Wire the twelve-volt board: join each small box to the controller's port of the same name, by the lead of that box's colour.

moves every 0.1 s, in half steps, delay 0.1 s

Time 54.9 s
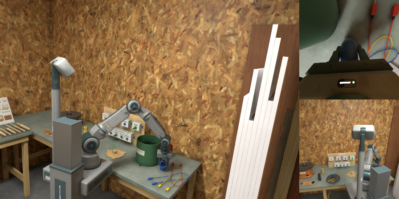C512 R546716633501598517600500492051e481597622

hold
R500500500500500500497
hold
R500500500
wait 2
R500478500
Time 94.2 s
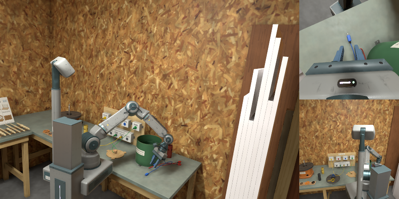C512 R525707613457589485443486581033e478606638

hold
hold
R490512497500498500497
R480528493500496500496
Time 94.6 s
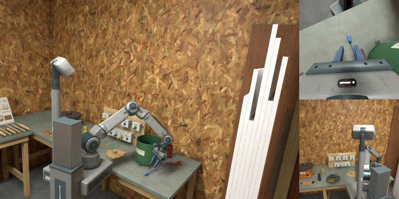C512 R525707613457589485443487581033e478606638

R471544489500494500500
R468552486
R470552487
R474544491500498500500
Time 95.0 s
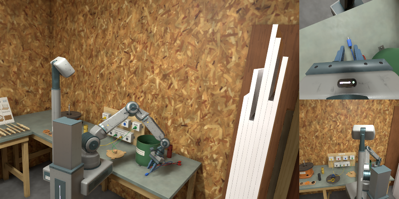C512 R518717610458589484441486579029e479608640

R483532493500498500497
R490520497
R497510498
hold
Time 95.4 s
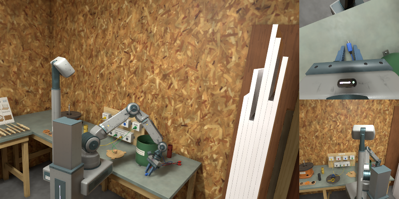C512 R516722609458589483440486579026e479609641

hold
R499500502500500500473
hold
R500500500
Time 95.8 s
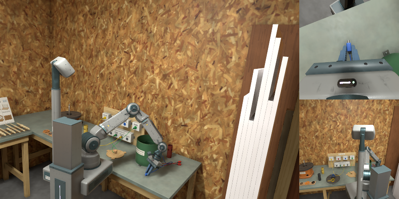C512 R516722609458589483440486579014e479610641

hold
hold
hold
hold
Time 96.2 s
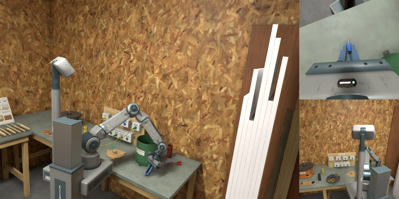C512 R516722609458589483440486579013e479610641

R511486486
R521470471
R535442466
R541416475
R542392491500498500500
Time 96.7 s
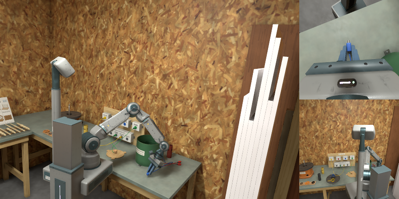C512 R520717605458589484440486579013e480608638

R538378503497492500500
R532372514496484499500
R527372517493476500500
R522372521491470498500
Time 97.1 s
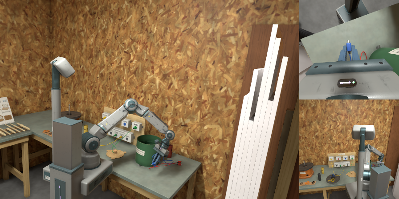C512 R528690605460589479434488574013e473597634

R519374521491466496500
R515374526491462496500
R512374524491460496500
R509376524492458494500
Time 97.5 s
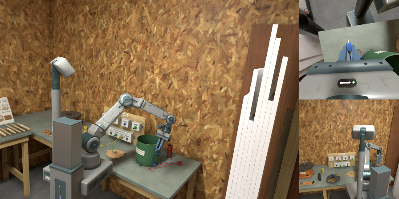C512 R532668609468589467420493560013e466591634

R508376523490456493500
R506378522492456491500
R506380522492454491500
R505380521493454490500
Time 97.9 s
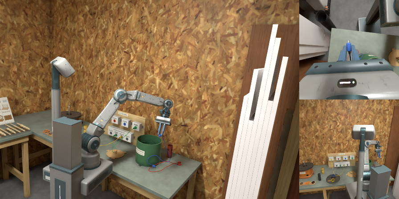C512 R534643614484587454406500533013e456583633

R503378520493454490500
R503380520494454488500
R503380520496452489500
R500380520497452488500
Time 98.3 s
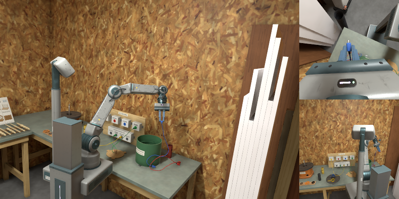C512 R535615619510585449400509497013e443574626

R499380519497452488500
R495380516497452488500
R493380517500454487500
R484380518501454488500
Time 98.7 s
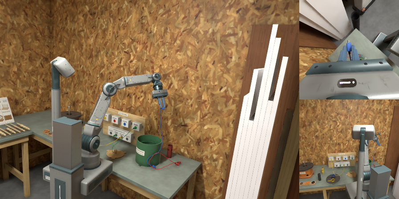C512 R535593622531583453407516468013e438570620

R472384521501454488500
R449396525503456490500
R427416525504458488500
R404454526504460491500
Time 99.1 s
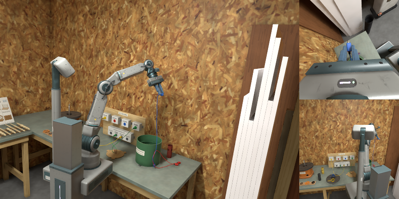C512 R529570627550580467423523440013e431565611

R390494528504460491500
R387528531505462494500
R391548529506466495500
R402558525505472496500
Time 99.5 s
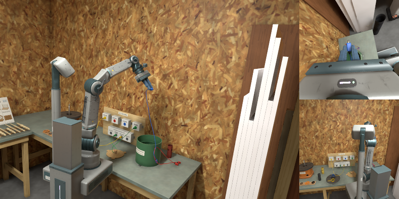C512 R505567634564576488448531421013e418562576

R415556521504478498500
R435546517503484500500
R456534512503490500500
R478520506
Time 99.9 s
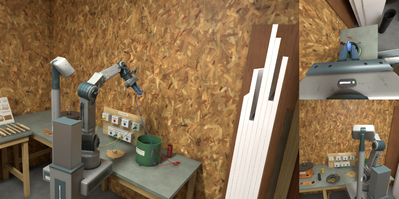C512 R490578638566575499460534415013e417565562

R492506501
hold
hold
R500500500
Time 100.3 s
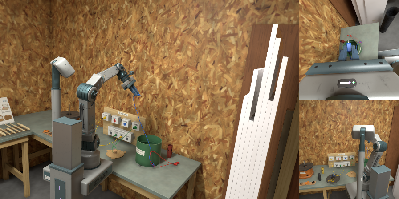C512 R488579638566575500461535415013e416566561

hold
hold
hold
hold
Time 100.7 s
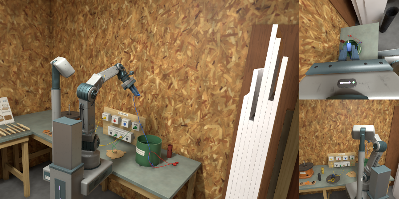C512 R488579638566575500461535415013e416565561

hold
hold
hold
hold
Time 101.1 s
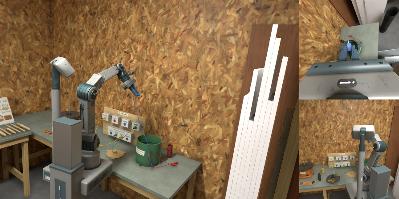C512 R488579638566575500461535415013e416565561

hold
hold
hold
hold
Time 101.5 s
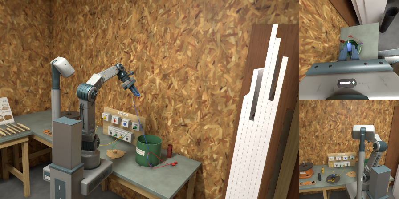C512 R488579638566575500461535415013e416565561

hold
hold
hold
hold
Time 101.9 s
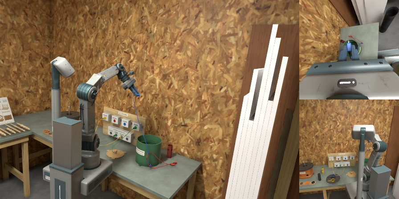C512 R488579638566575500461535415013e416565561

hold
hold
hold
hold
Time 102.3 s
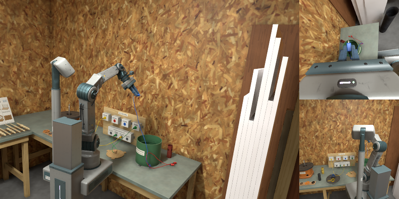C512 R488579638566575500461535415013e416565561

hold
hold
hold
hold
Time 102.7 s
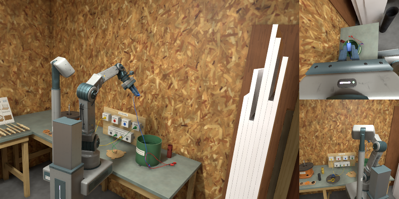C512 R488579638566575500461535415013e416565561

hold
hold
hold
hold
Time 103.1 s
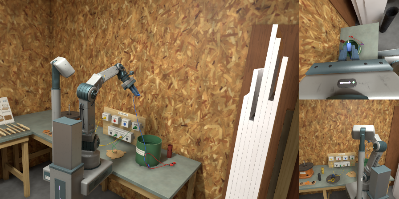C512 R488579638566575500461535415013e416565561

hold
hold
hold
R516492492503502500500
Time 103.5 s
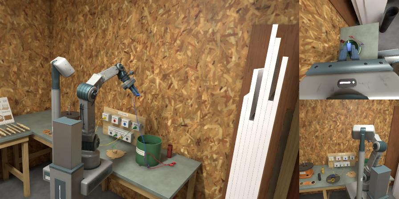C512 R488579638566575500461535415013e416565561

R536484482508508496500
R557474470516514495500
R567466463523520492500
R577456457527526490500
